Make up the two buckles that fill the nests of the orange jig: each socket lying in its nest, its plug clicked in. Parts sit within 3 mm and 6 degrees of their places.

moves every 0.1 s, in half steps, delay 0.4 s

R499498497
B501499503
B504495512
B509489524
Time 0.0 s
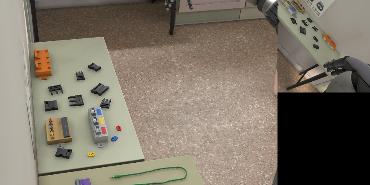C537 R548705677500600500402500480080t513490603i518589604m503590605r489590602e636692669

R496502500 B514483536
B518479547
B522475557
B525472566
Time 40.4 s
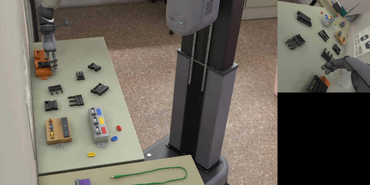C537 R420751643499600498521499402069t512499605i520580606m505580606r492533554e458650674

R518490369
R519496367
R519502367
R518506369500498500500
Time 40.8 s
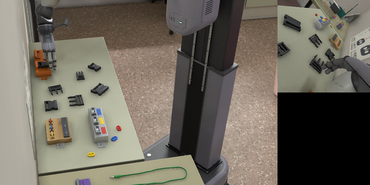C537 R422745629499600498521499402070t512498605i520581605m505580606r492534555e459645669

R519510372e513534418
R517512382e516536424
R517516397500500500500e512540437
R513518420
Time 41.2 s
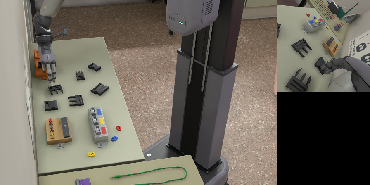C537 R424745608500600499522499402070t512498605i520581605m505580606r492534555e460646655

R510518444500500500500
R506512468
R504506486
hold
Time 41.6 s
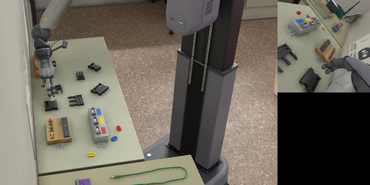C537 R427748588500600500523500403070t512498605i520581605m505580606r492534555e463652642

hold
hold
R503518499t500504500i500494500m500495500
R503538499
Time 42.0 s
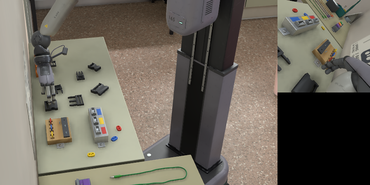C537 R427750583500600500523500403070t512498605i520581605m505580606r492534555e464657637

R503552499t500504500i500494500
R503550499t500504500i500494500m500495500
R502538501t500504500i500494500m500495500
R502522501t500504500i500494500m500495500
R502510501t500504500i500495500m500495500
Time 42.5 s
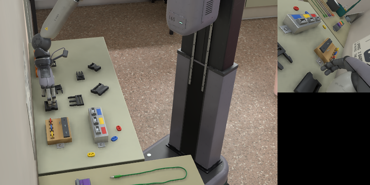C537 R427754583500600500523500403062t512501605i520575605m505576606r492534555e464659637

Rt500504500i500495500m500495500
Rt500504500i500495500m500495500
Rt500499500i500501500m500495500
Rt500502500i500499500m500499499
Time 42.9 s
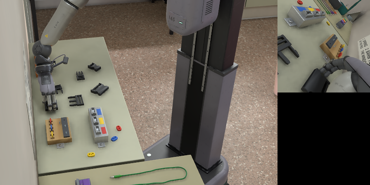C537 R427760583500600500523500403051t513506605i520568605m505571606r492534555e463665636

Rt501510500i499496500m500497499r500500499
Rt501518498i499492499m500494498r500500497
Rt501519498i499491499m500492498
Ri499490499m500491498
Rr500500498
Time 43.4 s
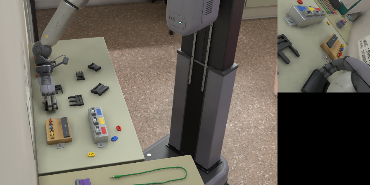C537 R427760583500600500523500403047t512506605i520566605m505566605r492534555e463665636

R502490504r500500498
R501476513m500491498r500500498
R495462533
R488452559r500500498e489448543
R481452588e483446563
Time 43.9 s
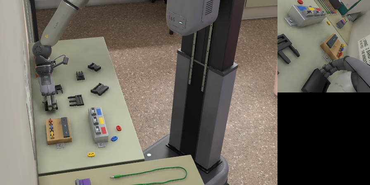C537 R427760583500600500523500403044t513509605i520566606m505566605r492534552e463665636

R475456612e481450573
R472464627r500501499e483456582
R471472634e485466583
R470478635e487476582
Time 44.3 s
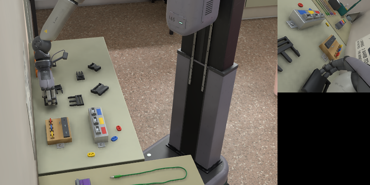C537 R426756587500600500523500403044t513508605i520565606m505566605r492534550e462660639

R469482637e488486581
R468486639r500501499
R468490639
R468494639
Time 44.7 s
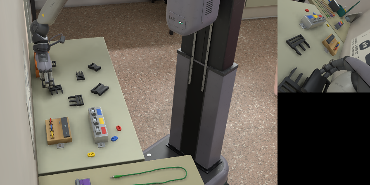C537 R421749607500600499523499403044t513508605i520565606m505566605r492534548e459652652

R467496636e493516548
R469500630e492524545
R471504619
R475510598
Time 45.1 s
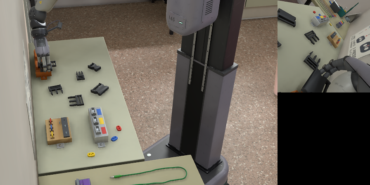C537 R416747630500600499523499403044t513508605i520565606m505566605r492535547e457650665

R478514574
R486514548
hold
hold
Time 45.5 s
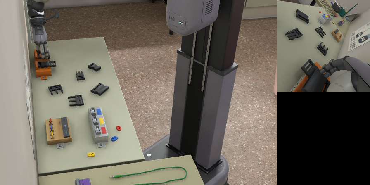C537 R410747652500600499523499403044t513508605i520565606m505566605r492536547e456654674

hold
hold
hold
hold
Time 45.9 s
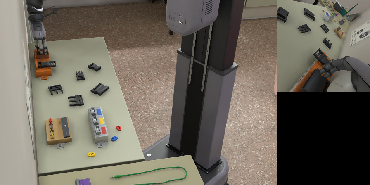C537 R407749662500600499523499403044t513508605i520565606m505566605r492536547e455659677

R501498498
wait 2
R501508498501502498500t500518497i500491498r500501500
R501516498501504498500
R501518498501504498500
R501516498501504498500
R499510497
R500506500
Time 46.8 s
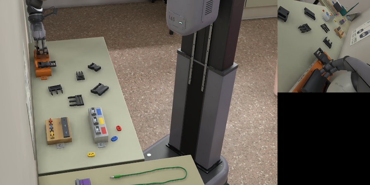C537 R407750662500600500523500403044t512508605i520565605m505566605r492536547e455659677

hold
R501500498
hold
hold
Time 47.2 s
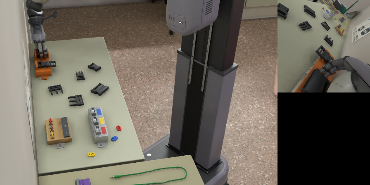C537 R407753662502600500521500402044t512508604i520565605m506566605r492536547e455662677

hold
R503500499t501509500i500495500m500496500
Rt499500500i500499500m500499500
R503502499t500499500i500501500m500501500
Rt500498500i500503500m500503500
Rt500497500i500504500m500504500
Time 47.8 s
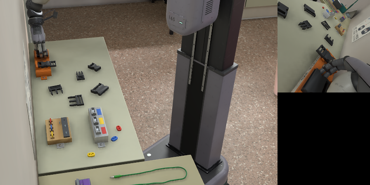C537 R406753662501600500520500402044t512508604i520565605m506566605r492536547e454663677

R503496499t500493500i500510500m500510500r500499502
R503486499t500492500i499515500m500515500r500498505
R502474497t500495500i499511500m499515499r500498506
R506464487500508500500i500504500m500505500r500499505
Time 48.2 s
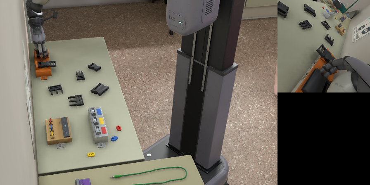C537 R407754662501600500520500402049t512505604i521567605m506568605r492536547e454663677

R512460474500520500500m500499500r500499503e511448505
R517466459499532502500i500499500r500500502
R521474449499540502500
R525482443499546502500
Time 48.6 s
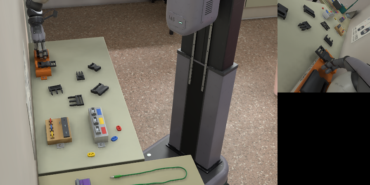C537 R407752662502600500520500402071t512498604i520581605m505583605r492534552e455661677

R526486441500548500500
R526490441500548500500
R525494440500548500500
R525496440500548500500
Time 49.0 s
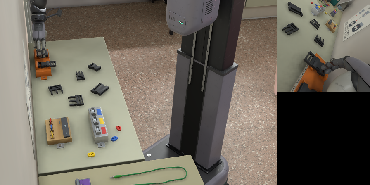C537 R409747655501600500502500400070t512498604i520580605m505581605r492534555e457652677

R526498438500548500500e512478518
R526500441500548500500
R526502441500548500500
R530504439500546500500e499558616
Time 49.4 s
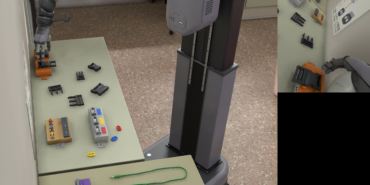C537 R413745645501600499475499403070t512498604i520580605m505581605r492534555e460644675

R533504438501546498500e498612646
R528500442500546500500
R519498448501548503500
R516498446501550506500
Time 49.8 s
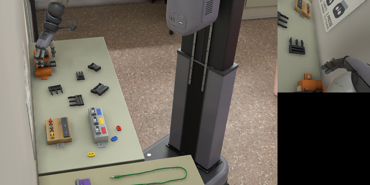C537 R416746635500600499449499414070t512498604i520580605m505581605r492534555e462641680

R517502440501550503500
R521508438499550502500
R523512439499548502500
R522516448499540502500
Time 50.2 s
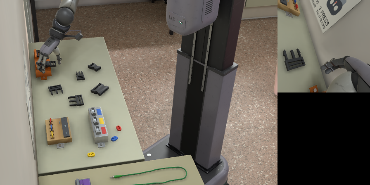C537 R421747625501600500428500430070t512498604i520580605m505581605r492534555e461658698

R520518458499530502500
R514514475499520502500
hold
hold
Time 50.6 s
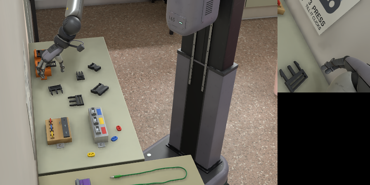C537 R424748616500600500412500453070t512498604i520580605m505581605r492534555e457661690

R503498499500500500500
hold
hold
R501518498t500505500i500496500m500495500
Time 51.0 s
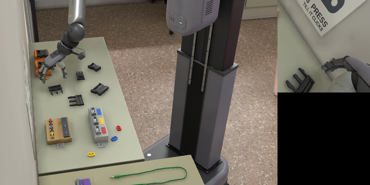C537 R426751611499600500407499463070t512498604i520580605m505581605r492534555e455662681

R503538499
R503552499t500505500i500496500m500495500
R503550499t500505500i500496500m500495500
R501538498t500505500i500496500m500495500
R503524499t500505500i500496500m500495500
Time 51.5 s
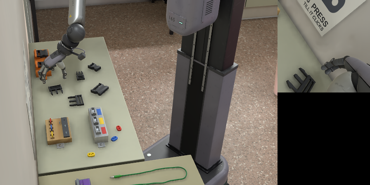C537 R426752611499600499407499463065t512500605i520578605m505578605r492534555e455662681

Rt500504500i500496500m500495500
R502504501t500504500i500495500m500495500
Rt500504500i500495500m500495500
Rt501500500i500495500m500499500
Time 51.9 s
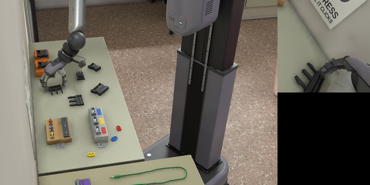C537 R426760611499600500407499463053t512506604i520573605m505572605r492534555e454666677

Ri500500499
Rt500508500i500498500m500497500
Rt501515499i500495500m500494499r500500498
Rt501520498i499492500m500491498
Ri499492499r500500498
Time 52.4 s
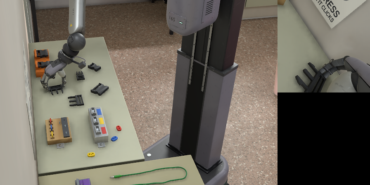C537 R426760611499600499407499463047t512507604i520567605m505567605r492534555e454667677

Ri499491499m499491498r500500498
R502494501500500500500t501519497r500500498
R502480504r500500498
R503460514500506500500m500491498r500500498
R507440530500514500500
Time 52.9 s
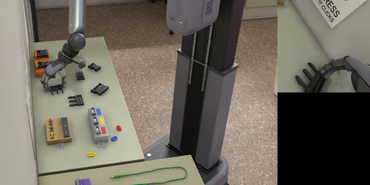C537 R426760611499600499407499463045t512509605i520566605m506566605r492534553e454667677

R511434553500524500500r500500498
R514438574500534500500
R517452587500542500500
R517468595501544498500r500501498
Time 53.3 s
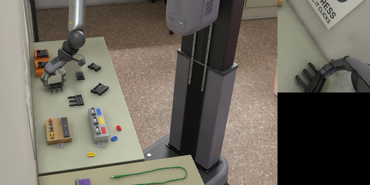C537 R426757613499600499407499464044t513509604i520567606m505566605r492534550e454665678

R518484597501546498500
R518498597503546499500
R518512597502546501500
R519526596500544500500
